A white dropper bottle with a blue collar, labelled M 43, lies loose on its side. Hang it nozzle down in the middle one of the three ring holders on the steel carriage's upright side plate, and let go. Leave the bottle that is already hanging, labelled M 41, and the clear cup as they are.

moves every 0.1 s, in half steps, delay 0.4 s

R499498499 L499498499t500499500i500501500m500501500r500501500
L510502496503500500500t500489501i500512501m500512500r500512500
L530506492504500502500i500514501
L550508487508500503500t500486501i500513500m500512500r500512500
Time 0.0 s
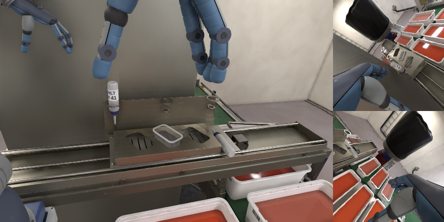C528 R499513300500600500597500524081t513490603i518589604m503590605r489590602e413490244 L427531388500600500403500476081t513510603i518411604m503411605r489410602e364503315

L569512484511500504500t500497500i500499500m500500499
L582516481514500504500t500487500i500505500m500504500r500507500
L593520479514500504500t500496500i500504500m500505500
L599522479515502505500t500496500i500504500
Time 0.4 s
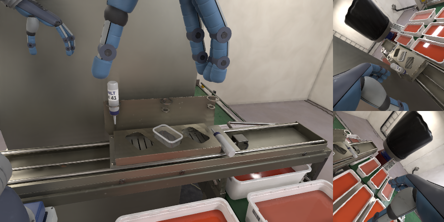C528 R499513300500600500597500524081t513490603i518589604m503590605r489590602e413490244 L432532387499600502403500476066t513501604i518423605m503421605r489421602e365503315

L600524481515502505500t500499500i500501500m500501500
L600528481517500504500t501484498i500508500m500503500
L599530479517500504500t500499500i500501500m500501500
L598532480515500505500t500504500m500502500
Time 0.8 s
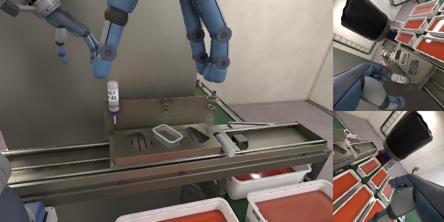C528 R499513300500600500597500524081t513490603i518589604m503590605r489590602e413490244 L451536384495599512403499476051t513491605i518429605m503426605r490428602e372498314

L596534482515500505500
L596538485517502504500
L596540485517502504500
L596542485515500505500
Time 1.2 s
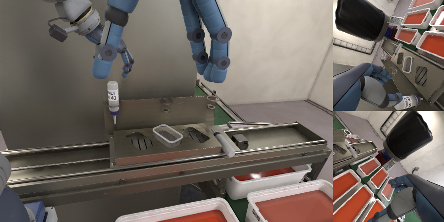C528 R499513300500600500597500524081t513490603i518589604m503590605r489590602e413490244 L470541380492597523403497476040t513483604i518433606m503429605r490429602e385493314

L594544486515500505500
L593546487515502502500
L590548487515502502500
L590550487515500505500
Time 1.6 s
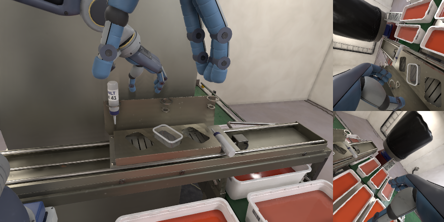C528 R499513300500600500597500524081t513490603i518589604m503590605r489590602e413490244 L491550377488593534403496476050t513492605i518430605m503429605r490429602e403489316

L591552489515500505500
L588554491515500502500
L587556490515500502500
L587556490515500505500
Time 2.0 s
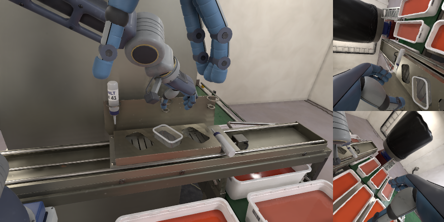C528 R499513300500600500597500524081t513490603i518589604m503590605r489590602e413490244 L514561375484588546403495476050t513492605i518430605m503429605r490429602e422488321

L587556492515502505500
L583554494514502504500
L578550492514500504500
L570544491513500502500
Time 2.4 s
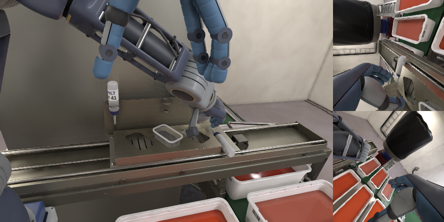C528 R499513300500600500597500524081t513490603i518589604m503590605r489590602e413490244 L534574373481581555403494476050t513492605i518430605m503429605r490429602e444493326

L558538494511502501500
L543528497508502501500
L527518497505500503500
L514508498
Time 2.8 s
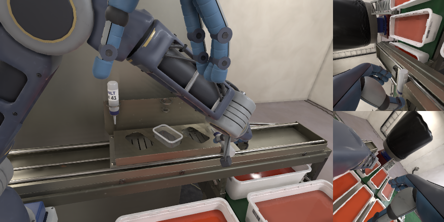C528 R499513300500600500597500524081t513490603i518589604m503590605r489590602e413490244 L550584372479575562403493475050t513492605i518430605m503429605r490429602e465504326

hold
L499498499
hold
hold
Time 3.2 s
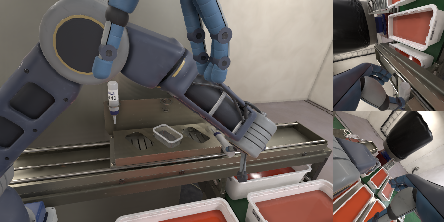C528 R499513300500600500597500524081t513490603i518589604m503590605r489590602e413490244 L561591371477571567403492475050t513492605i518430605m503429605r490429602e476512325

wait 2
L496496501
L494496500501500499500
hold
L499498499
hold
L497500503
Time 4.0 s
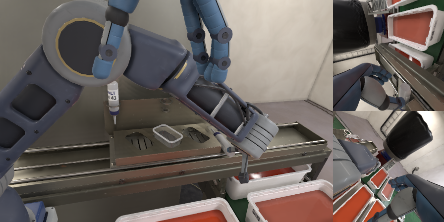C528 R499513300500600500597500524081t513490603i518589604m503590605r489590602e413490244 L561591371477571567403492475050t513492605i518430605m503429605r490429602e477512325

L494512511
L490522522
L489528526500502500500
L488530529
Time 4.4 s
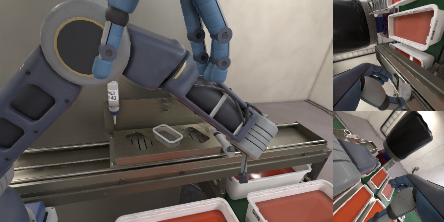C528 R499513300500600500597500524081t513490603i518589604m503590605r489590602e413490244 L561591371478570567403493475050t513492605i518430605m503429605r490429602e477512324

L490524525
L490518519
L494514514
L495510510
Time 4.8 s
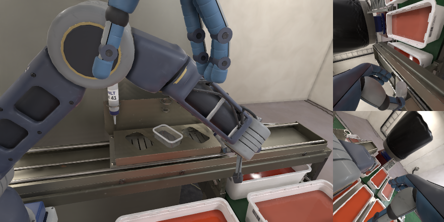C528 R499513300500600500597500524081t513490603i518589604m503590605r489590602e413490244 L560594374478570567403493475050t513492605i518430605m503429605r490429602e478513325

L497504505
hold
L497498500
Lt500493500i500507500m500507500r500507500
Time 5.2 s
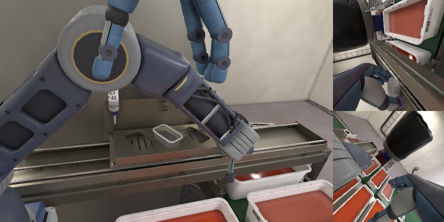C528 R499513300500600500597500524081t513490603i518589604m503590605r489590602e413490244 L558600379478570568403493476050t513492605i518430605m503429605r490429602e479515327

Lt500488500i500512500m500512500r500512500
Li500512500m500512500r500512500
Lt500489500i500512500m500512500r500512500
Lt500491500i500506500m500505500r500505500
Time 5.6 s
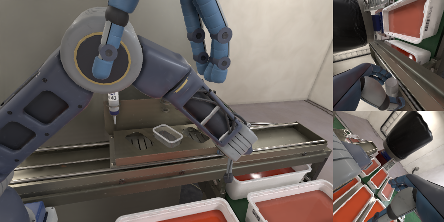C528 R499513300500600500597500524081t513490603i518589604m503590605r489590602e413490244 L558601380478570568403493476050t513492605i518430605m503429605r490429602e480515327

Lt500500499i500502499m500501499r500506500
Lt501489497i500507498m500503498
Lt502479493i499513496m500507497
Lt503473490i499516495m500509497
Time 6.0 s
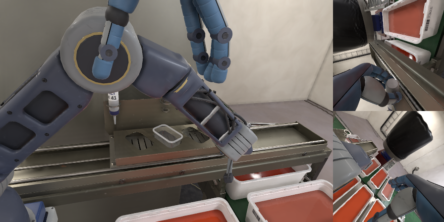C528 R499513300500600500597500524081t513490603i518589604m503590605r489590602e413490244 L558601380478570568403493476026t513481605i518443606m503442606r489444602e480515327

Lr500504498
Lt502474490i499518494m501511497r501505498
hold
Lr501504499
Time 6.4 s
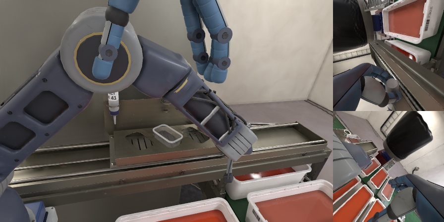C528 R499513300500600500597500524081t513490603i518589604m503590605r489590602e413490244 L558601380478570568403493476024t513479604i518443605m503442605r489447602e480515327

L497494497
L500480494
L502464490
L504444486499498499500
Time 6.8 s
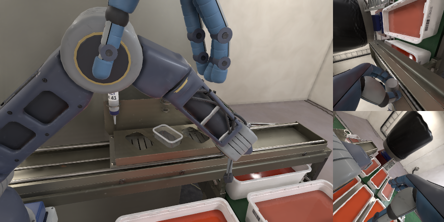C528 R499513300500600500597500524081t513490603i518589604m503590605r489590602e413490244 L558601380478570568403493476023t514478604i517443605m504442605r490448602e480515327

L504432483497496497500
R497500500 L498432489495490491500t500479493i500516495m500510496
L489436494492484485500t499483495i500514496m500508497r500501500
L480446502491480478500
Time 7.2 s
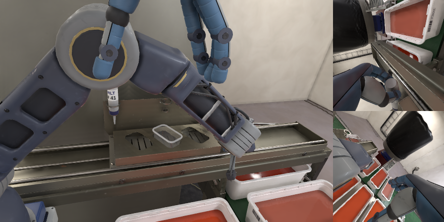C528 R499513300500600500597500524081t513490603i518589604m503590605r489590602e413490244 L559598379478570568403493476023t514478604i517443606m504442606r490449602e478514327

L476456506489476475500t499482494
L471462507489474475500i499512496
L471462507490474474500
L471462507490476474500
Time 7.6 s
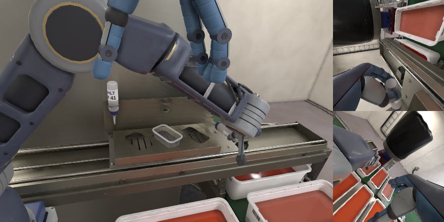C528 R499513300500600500597500524081t513490603i518589604m503590605r489590602e413490244 L558583377479575562405500468023t514479604i518444606m503442606r490450602e473509327

L473462508487476474500
L473462508487474474500
L470462508490474474500
L471462507490474474500
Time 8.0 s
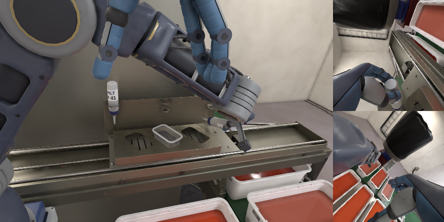C528 R499513300500600500597500524081t513490603i518589604m503590605r489590602e413490244 L553575378483584552414514450023t513479604i517444605m503442606r490450602e466504325

L471464507487474474500
L471462507487474474500
L470462508490476474500
L471464507490476474500
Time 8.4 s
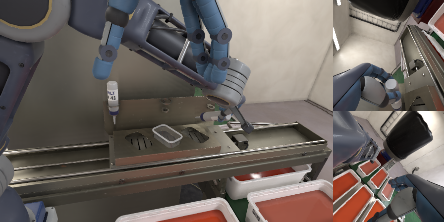C528 R499513300500600500597500524081t513490603i518589604m503590605r489590602e413490244 L547567380492590542429525434023t513479604i517444605m503443606r490450602e459500324

L471464507489474475500
L470462505487474474500
L470462505487474474500
L470464505489476475500
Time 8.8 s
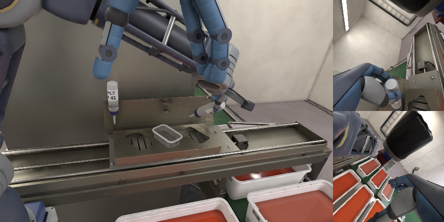C528 R499513300500600500597500524081t513490603i518589604m503590605r489590602e413490244 L542560381503594534449530420023t513479604i517444605m503443606r490450602e452496323

L470464508490476474500
L470464508490474474500
L470462505487474474500
L470464505487474474500
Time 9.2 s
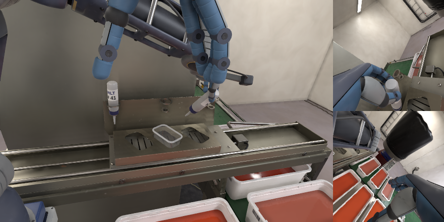C528 R499513300500600500597500524081t513490603i518589604m503590605r489590602e413490244 L536552382516595527472530409023t513479604i517444605m503443606r490450602e445493323

L468464507490474474500
L468464509490476474500
L464466513487476474500
L454472527487474474500
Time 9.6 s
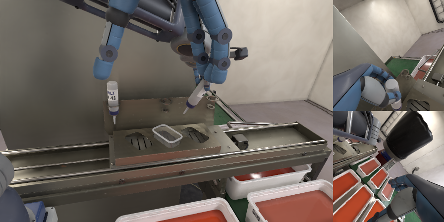C528 R499513300500600500597500524081t513490603i518589604m503590605r489590602e413490244 L531545384530593523495525403023t513479604i517444605m503443606r490450602e439491322

L444476539489474475500
L436482554490478477500
L431488564491480478500
L438494557493484483500
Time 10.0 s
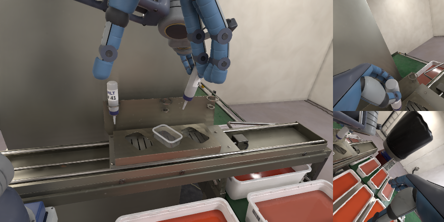C528 R499513300500600500597500524081t513490603i518589604m503590605r489590602e413490244 L524538386544587522517516403023t513479604i517444605m503443606r490450602e432490322

L450494547495488488500
L463496533498490491500
L475496520498494494500
L487498509
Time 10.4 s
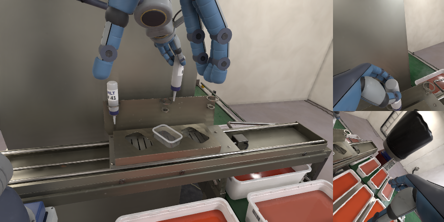C528 R499513300500600500597500524081t513490603i518589604m503590605r489590602e413490244 L512535399554581524535504406023t513479604i517444605m503443606r490450602e424488323

hold
L497498500
hold
L499502499
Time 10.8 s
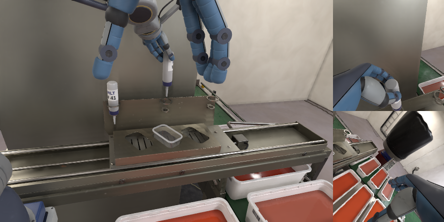C528 R499513300500600500597500524081t513490603i518589604m503590605r489590602e413490244 L505534405557578525540500409023t513479604i517444605m503443606r490450602e421488323

L501518501499500501500
L504536504497500505500
L501546504
L499546501
L497540500
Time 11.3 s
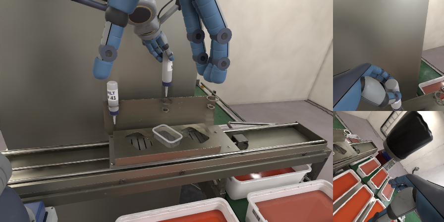C528 R499513300500600500597500524081t513490603i518589604m503590605r489590602e413490244 L505535405557578525540499409023t513479604i517444605m503443606r490450602e421488323

L499536499i500512497m500508497
L496530498
L496526498
L496524498
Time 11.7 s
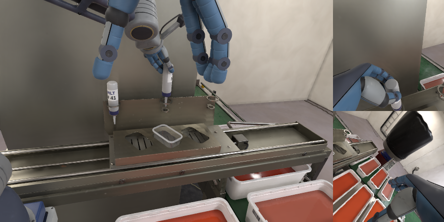C528 R499513300500600500597500524081t513490603i518589604m503590605r489590602e413490244 L506545406555580524541499409023t513479604i517444605m503443606r490450602e425489324

L499524499
L499522499
L497518500
L497510500
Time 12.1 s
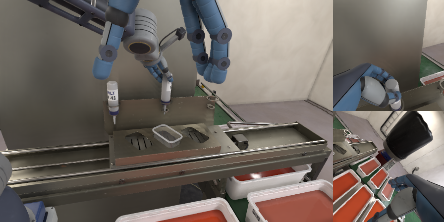C528 R499513300500600500597500524081t513490603i518589604m503590605r489590602e413490244 L506552406555580524541499409023t513479604i518444606m503443606r490450602e427489325

hold
hold
Lt500482495i500511496
Lt500491498i500505498m500504498r499500500
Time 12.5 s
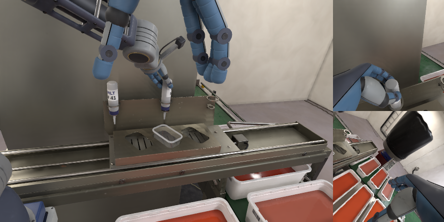C528 R499513300500600500597500524081t513490603i518589604m503590605r489590602e413490244 L506556406555580524540499409023t513479604i518444606m503443606r490450602e429489325

Lt500501500i500499500m500499500r500499500
Lt500502500i499497500m500497500r500497500
Lt500504500i500496500m500496500r501495500
Lt500510500i500487500m500489500r500486500
Lt500509500i500489500m500491500
